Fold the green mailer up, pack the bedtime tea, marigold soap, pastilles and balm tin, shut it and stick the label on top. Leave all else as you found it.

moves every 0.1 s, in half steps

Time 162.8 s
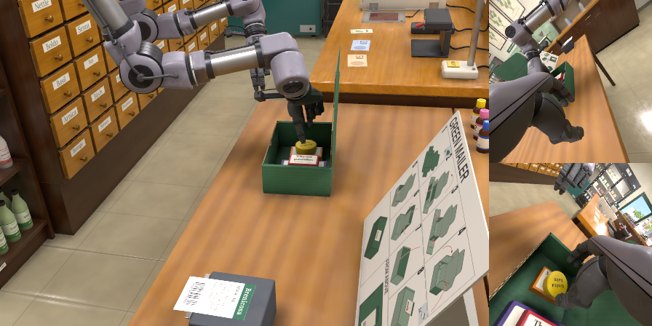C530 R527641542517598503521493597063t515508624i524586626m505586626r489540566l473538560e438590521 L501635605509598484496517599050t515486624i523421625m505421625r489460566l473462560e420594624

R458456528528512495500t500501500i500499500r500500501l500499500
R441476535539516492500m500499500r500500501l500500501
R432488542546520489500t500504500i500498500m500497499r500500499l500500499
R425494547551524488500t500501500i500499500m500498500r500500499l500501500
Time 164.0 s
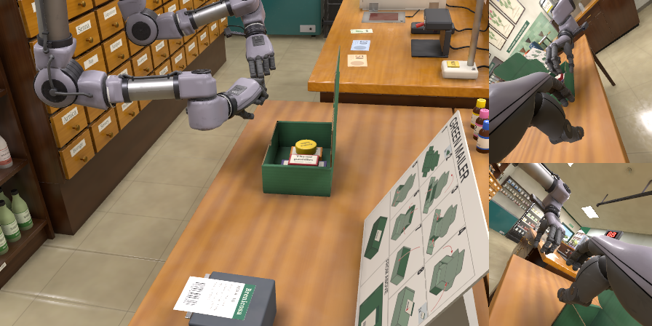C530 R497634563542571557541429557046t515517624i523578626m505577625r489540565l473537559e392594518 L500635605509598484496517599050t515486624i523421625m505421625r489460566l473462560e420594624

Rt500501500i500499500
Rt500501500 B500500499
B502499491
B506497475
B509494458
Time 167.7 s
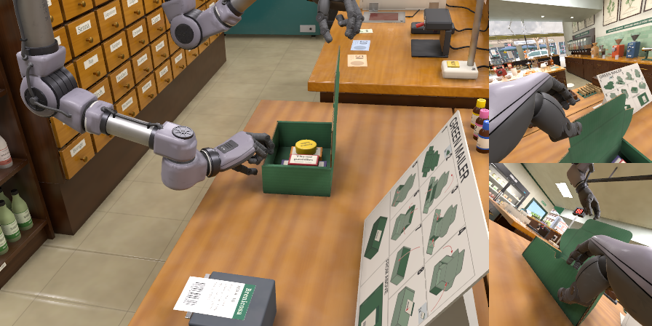C530 R499651519561569539558428538047t515517624i524581625m505577625r489540566l473537560e389595508 L549586548499580439415531542034t515478624i523429626m505428626r489460566l473462559e457592600

Ri499484499
hold
Ri498484498 L500502500t500499501i500502500m500502500
Ri498483498 L499514496501500502500t500497500i500503500
L499526491t501490498i499506499m500506498r500500498l500500499
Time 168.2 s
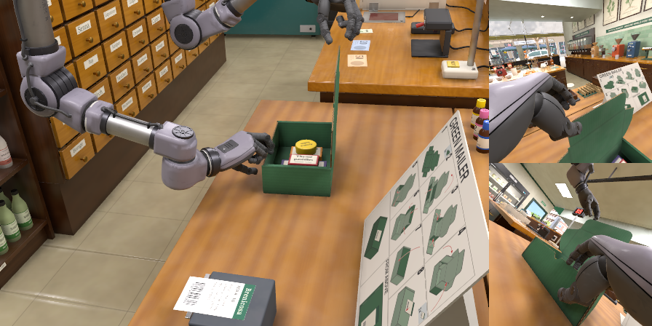C530 R499650519561569539558428537046t515517624i523580626m505576625r489540566l473537560e389595508 L549587548499580440415531542033t515477625i523429626m505429626r489460566l473462559e456592599

Ri498482498 L499530491501500502500t500498500i500503500m500503500r500500499l500500501
L499530491t500494499i500504499m500503499l500500499
Ri498481497 L499524496t501484496i499509498m500507498r500500498l500500498
Rm500499500 L499518498499500498500t500500501i500502500m500502500r500500501l500500501
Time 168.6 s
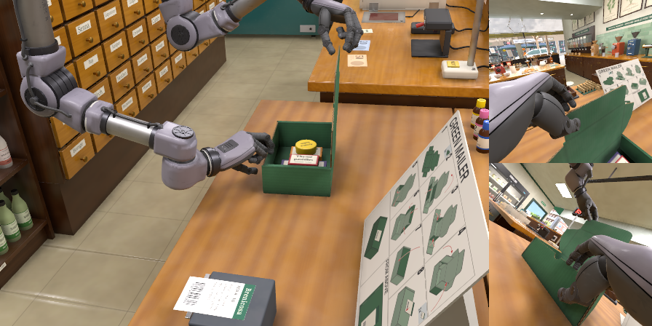C530 R499650519561569539558428537045t515517624i523579626m505576625r489540566l473537560e389595508 L549594546498580440414530542017t515468623i522436625m505435624r489460565l473462558e454592598

Ri498481497m500501500 L498514501t500501501i500502501m500503501l500500501
Ri498481497 L498510501499500498500t500504501i500498501m500499501
Ri498480496 L498506501t501485496i499507498m500507498r500500498l500500498
L498502501499500496500t500501500i500501500m500501500r500500501l500500501
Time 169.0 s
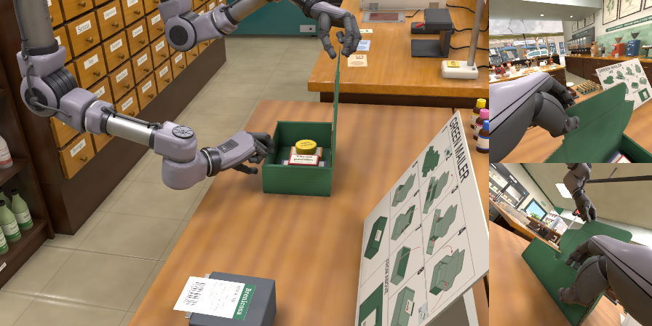C530 R499650519561569539558428537046t515517624i523579626m505577625r489540566l473537560e389595508 L549596546499580439415531542015t516467623i522438625m505437625r489460566l473462559e453593599

Lt499501502i500503501m500503501r500500501l500500501
Ri498480496 L498500501499500498500t499508502i500497501m500502502l500500501
Ri498479496 L498500501499500498500m500504501
L497502500499500498500m500505500
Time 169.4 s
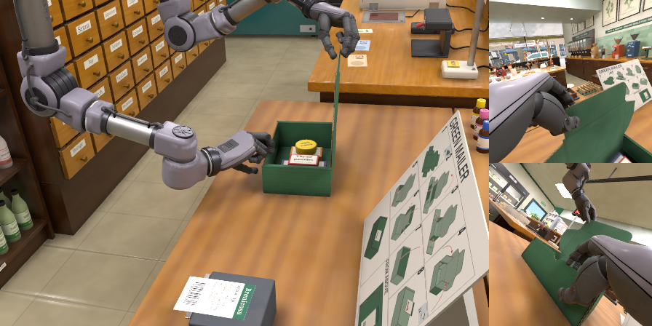C530 R499650520561569539558427537045t515517624i523578625m505577625r489540566l473537560e390595508 L549596546501579439416534542013t515468624i522439625m505442626r489460566l473462560e452593599

Lm500506500
Ri498479496 L496502501498500497500m500506500
L484502504491500484500t501492498i500504499m500504498r500500499
Ri498478495 L469506508486500471500t503476492i499512496m500509494r500500497l500500498
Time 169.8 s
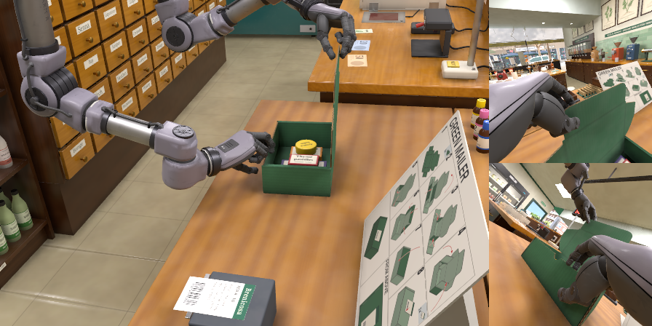C530 R499650520561569540558427537045t515517624i523578625m505577625r489540566l473537560e389595508 L547596546506577437418539541009t515468624i522438625m505448625r489460566l473462560e449594601

L455508510481500460500t500498500i500502500m500501500r500500499l500501500
L451510511476502453500m500499501r500500501
L455512510475502454500t501490496i500506498m500506497r500500499l500500499
L464514508477500458500t503473487i499514494m500513491r500500497l500500498
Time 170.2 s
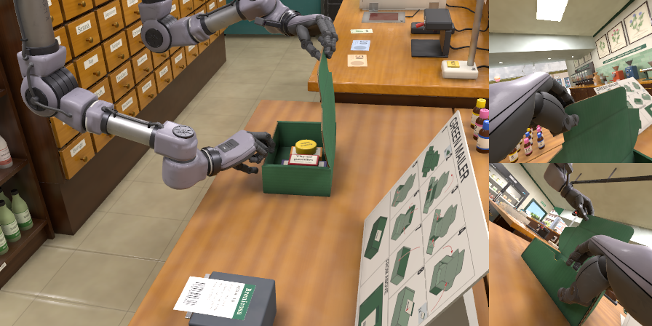C530 R499650520561569540558427537045t515517624i523578625m505577625r489540566l473537560e390595508 L539597548528561426436569533002t516463623i522441625m505450624r489460565l473463559e433596611

Ri498478495 L470516507479500461500t505466481i499518492m500516489l500500497
L475518506481502467500t504469483i499518492r500500497
L478522504483502470500t504469483i498519491m500516490r500500497l500500498
L480524502483502470500i498520491l500500498
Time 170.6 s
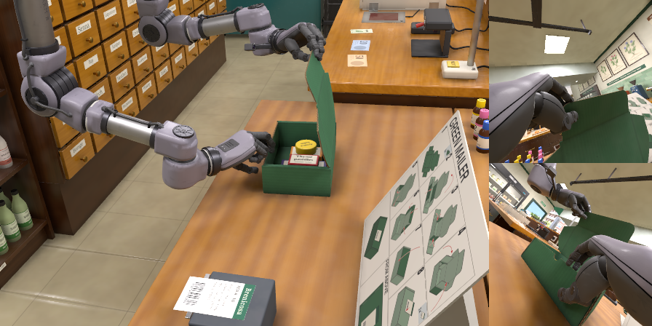C530 R499650520561569540558427537045t515517624i523577625m505577625r489540566l473537560e390595508 L534599549541541419457587522000t517458621i522441625m505451623r489460561l473463556e431594625

L482530503484502467500t503472484m500517490r500499497l500500498
Ri498478496 L488540501480500462500t502473485i498522490m500518489r500499497l500500498
L497548500479500461500
L512548496484500467500t502474485i498520491m500519488r500499498l500499498
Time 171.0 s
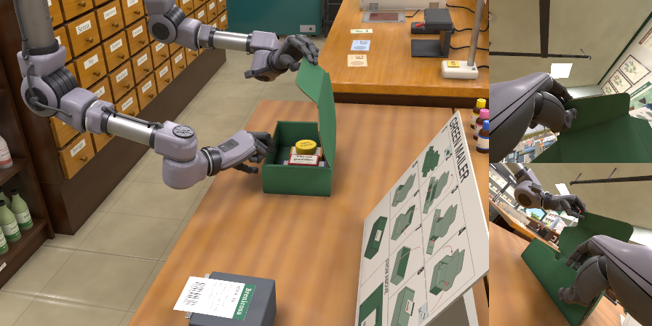C530 R499650520561569539558427537045t515517624i523577625m505577625r489540566l473537560e389595508 L532604549550516415483598508000t518454620i522440625m505447625r488459558l473463554e438594626

L525544494489500478500
Ri498477495 L533538494492502486500
L536534492496502491500t504473484i499516493m500524486r500499499l500499499
L537532493498502494500
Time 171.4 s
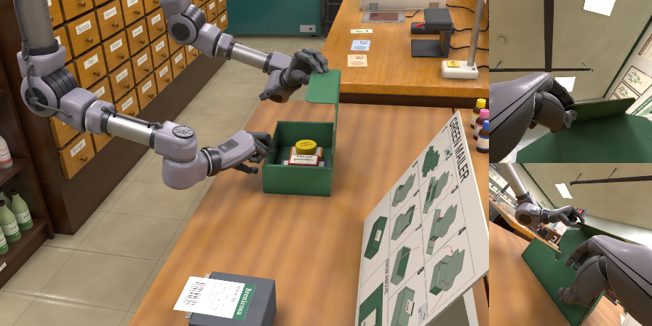C530 R499650520561569540558427537045t515517624i523578626m505577625r489540566l473537560e389595508 L538610548552503415496600501000t516455621i521443624m505444626r488458556l473462552e454593618

Ri498477495 L533530494499502498500
L525526494500502500500t505471482i499513494m500527484l500499499
L515522497500504500500
hold
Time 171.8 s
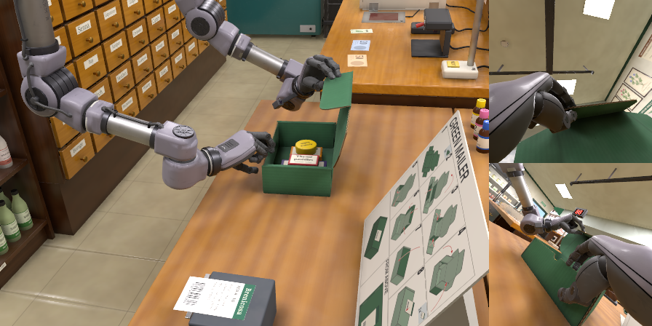C530 R499650520561569540558427537045t515517624i523577626m505577625r489540566l473537560e389595508 L546613546552498415502600499000t515456621i521444624m505442627r488457556l472461551e467588612

Ri498477494
hold
L491510501504502505500t504480489i499508497m500519490l500499500
L482506503505502506500t501495498i500502499m500505498l500499500
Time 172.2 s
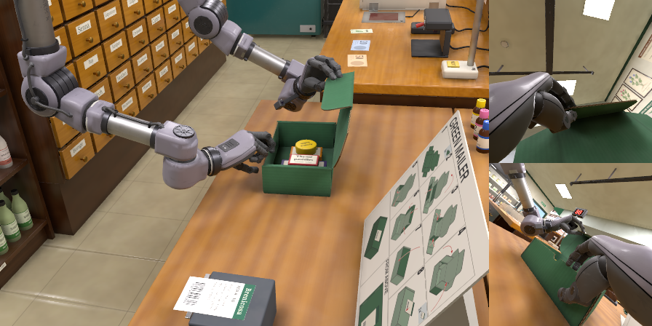C530 R500650520561569540558427537044t515517624i523576625m505577625r489540566l473537560e390595508 L546613546552498415502600499000t515456621i521444624m505442627r488457556l472460551e467588612

L474500504504502509500t500501500i500499500m500500501l500501500
L467492506504502509500m500499500l500501500
L465484506504502509500i500499500
L469482505504502509500t500501500m500500499
